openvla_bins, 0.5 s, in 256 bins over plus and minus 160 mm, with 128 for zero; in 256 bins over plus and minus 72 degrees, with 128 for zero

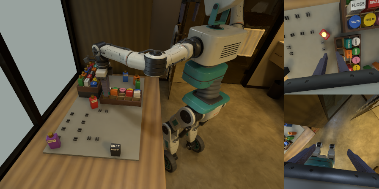R 336 -555 1120, -6 79 61, 83 -29 47, 128. L -205 -14 880, -2 79 61, 4 -61 79, 33. Base. Camera 664, 6 -79 -61

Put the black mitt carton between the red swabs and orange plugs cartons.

128 128 128 128 128 128 255 156 196 51 128 132 123 77 128 128 128
